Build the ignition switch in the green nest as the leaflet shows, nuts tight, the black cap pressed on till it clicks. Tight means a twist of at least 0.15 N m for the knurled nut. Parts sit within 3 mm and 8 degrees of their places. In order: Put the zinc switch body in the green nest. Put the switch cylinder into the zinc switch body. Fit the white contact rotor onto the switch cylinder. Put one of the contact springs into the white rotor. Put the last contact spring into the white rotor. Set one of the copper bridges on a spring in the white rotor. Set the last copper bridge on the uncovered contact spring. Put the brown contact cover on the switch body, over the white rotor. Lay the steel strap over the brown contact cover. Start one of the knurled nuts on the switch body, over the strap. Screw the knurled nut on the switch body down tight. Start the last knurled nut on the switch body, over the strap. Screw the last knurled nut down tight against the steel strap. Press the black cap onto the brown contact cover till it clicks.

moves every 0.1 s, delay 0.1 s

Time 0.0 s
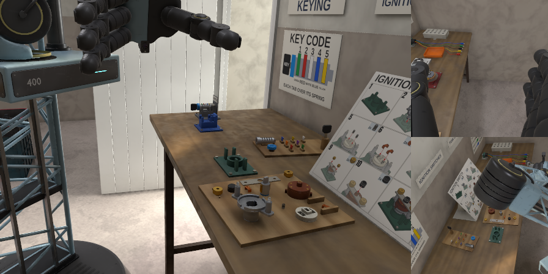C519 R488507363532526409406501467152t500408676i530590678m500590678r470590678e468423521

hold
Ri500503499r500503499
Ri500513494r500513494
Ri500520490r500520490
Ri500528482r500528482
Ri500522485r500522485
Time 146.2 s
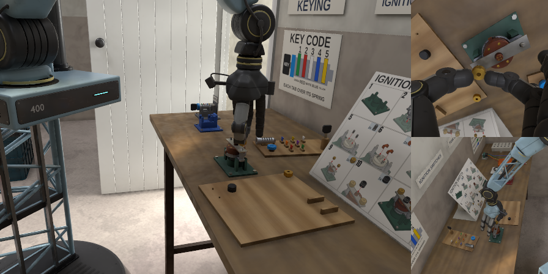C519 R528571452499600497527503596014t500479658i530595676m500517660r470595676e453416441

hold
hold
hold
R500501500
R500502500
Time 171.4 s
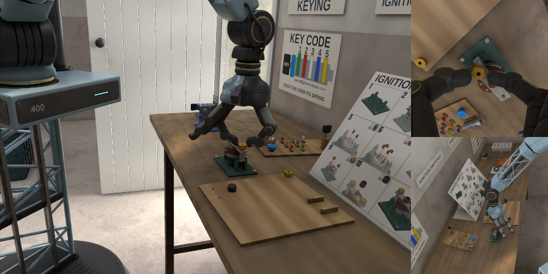C519 R527574451500600500408500540020t500477658i530622660m500520661r470619662e451424418

R500500500500508500500t500504500i500503497m500494500
R500500500500516500500t500499500m500498499
R500500500500526500500t500502498i500502498m500494497r500504496
R500500501500537500500i500499500r500502498
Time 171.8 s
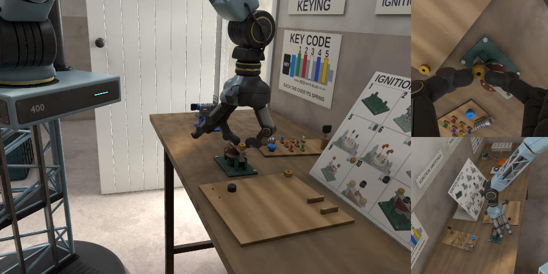C519 R528574451500600500417500556015t500479659i530621660m500517661r470619662e452424420

R500500500500547501500t500504498i500499501r500501499
R501500499500551501500i500499501m500494498r500501500
R501500500499552500500t500505498i500499500m500493497r500500499
R500500500499552500500i500498501r500499500
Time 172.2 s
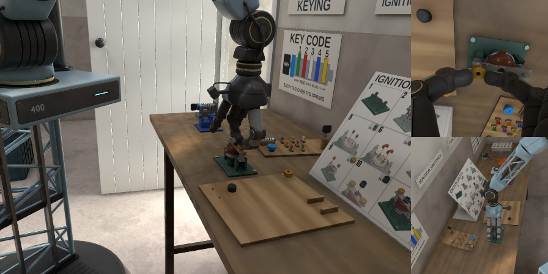C519 R528574451500600501471499596014t500479658i530618663m500516660r470617664e453420429

R500500500499552500500t500506497i500497502m500492496r500495504
R501500499499552500500t500507497i500492505m500491496r500492505
R500500500499552500500
R500500500500552500500t500508496i500492505m500489495r500495503
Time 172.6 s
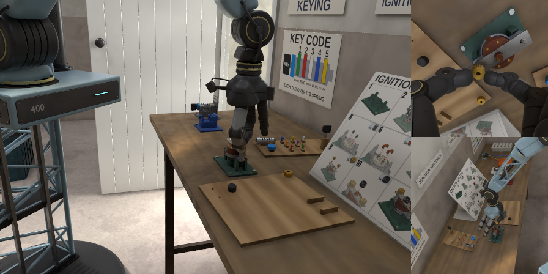C519 R528574451500600500545500589014t500479658i530612667m500516660r470611668e454417440

R500501500500552500500i500492505r500492505
R501501500499552501500t500509495i500492505m500488494r500492505
R500501500499552501500i500492505r500492505
R500501500499552500500i500493503r500494503
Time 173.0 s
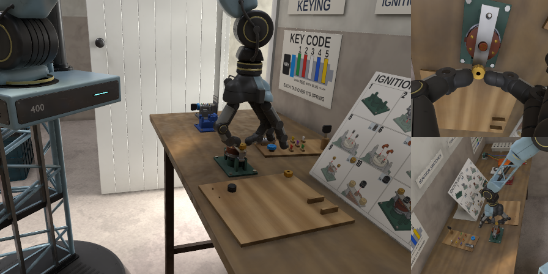C519 R528574451500600500595500532014t500479658i530603673m500516660r470602673e455415450

R500501500499551500500
R500501501499551500500
R500501501499552500500i500497501r500497501
R500501501499552500500
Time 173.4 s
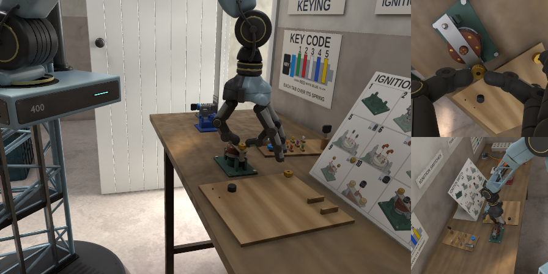C519 R528574451500600500591500458014t500479658i530597675m500516660r470598675e456415459

R500501501499552500500
R501501501499552500500
R501501500499552500500
R501501500499552500500
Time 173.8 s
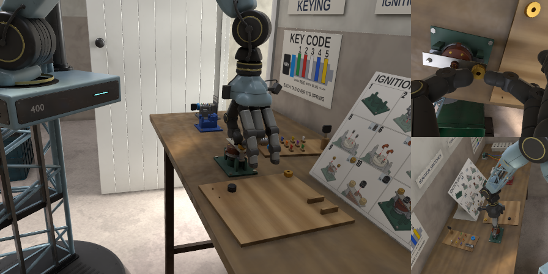C519 R528574451500600500545500411014t500479658i530595676m500516660r470595676e458415468

R501501501499552500500
R501501501499552500500
R501501501499551500500
R500501500499551500500
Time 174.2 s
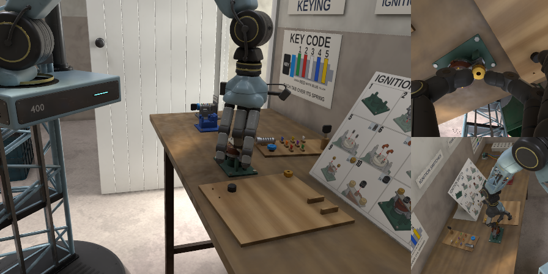C519 R527574451500600500461500408014t500479659i530595676m500516661r470595676e459416478

R500501500499552500500
R500501501499552500500
R500500501499552500500
R500500501500552500500
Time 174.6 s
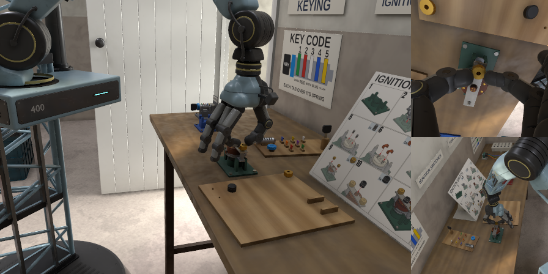C519 R527574451500600500408500460014t500479659i530595676m500516661r470595676e460419488

R500500500500539500500
R500501500500518500500
hold
hold
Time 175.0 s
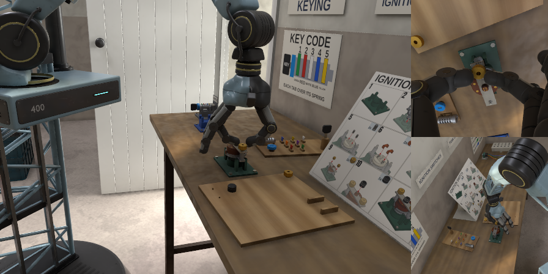C519 R527574452500600501400500505014t500479659i530595676m500516661r470595676e462421496

R500500500t500506496m500491496r500499500
R500500500500498500500t500502499m500497499r500499500
R500500500500496500500t500499500m500501500r500501500
R500500500500492500500r500501500
R500500500500484500500t500498500m500501500
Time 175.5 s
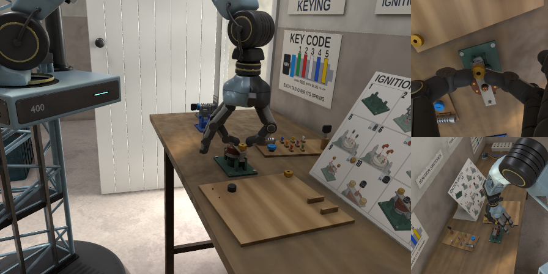C519 R527574452500600500400500502014t500479659i530595676m500517661r470595676e461421496

R500500499500475500500m500502500
R500500499500463500500t500496500i500502499m500505500r500502499
R500500499500453500500m500506500
R500500499501448500500i500504498r500503498
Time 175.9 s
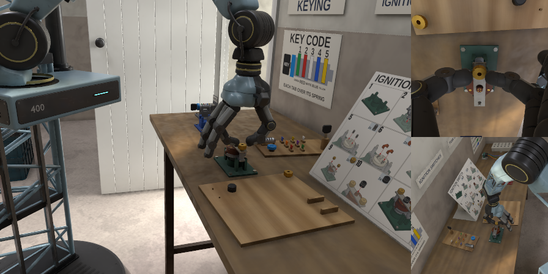C519 R527574452500600500406500466018t500477658i530595676m500519661r470596676e461420491

R500500499501448500500t500499500i500516492m500501500r500515492
R501500499501448500500i500520489r500517490
R501500500501448500500t500501500i500516490r500516490
R500499499501448500500i500514489r500515489
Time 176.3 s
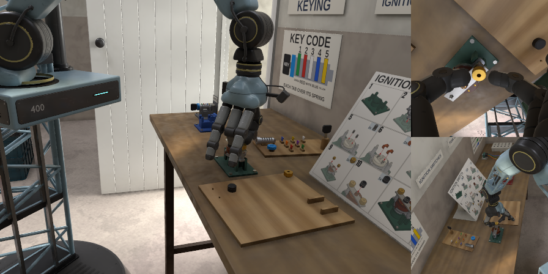C519 R528574451500600500447500415024t500475658i530605671m500523661r470604672e460417480

R500500499501448500500i500510492r500511491
R500500500501448500500r500508493
R501500500501448500500i500504497
R500499500501448500500
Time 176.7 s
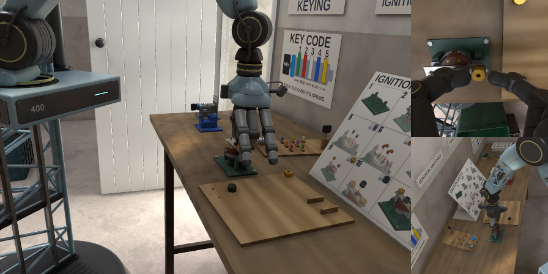C519 R528574451500600500531500405023t500476658i530623658m500522661r470622659e458416470

R500500500501448500500i500501499r500502499
R500500501501449500500
R500500500501449500500
R500500500501448500500
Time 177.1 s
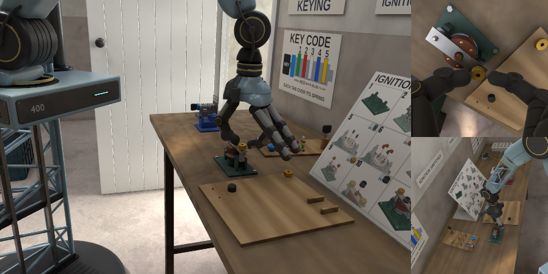C519 R528574451500600500588500453023t500476658i530624657m500522661r470626656e457415461

R500500500501448500500
R500500500501448500500
R500500500501448500500
R499500500501448500500
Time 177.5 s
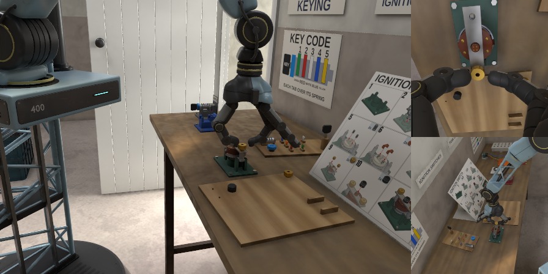C519 R528574451500600500596500527023t500476658i530625657m500522661r470625657e456415452

R499500500501449500500
R499500500501449500500
R500500500501448500500
R500500500501448500500
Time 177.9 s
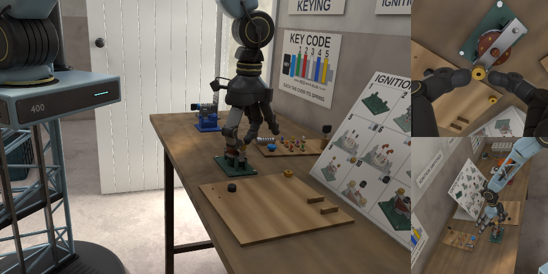C519 R528574451500600500551500586023t500476658i530625657m500522661r470625657e454417442

R499500500501448500500
R499500500501448500500
R499500500501448499500
R499500500501448499500
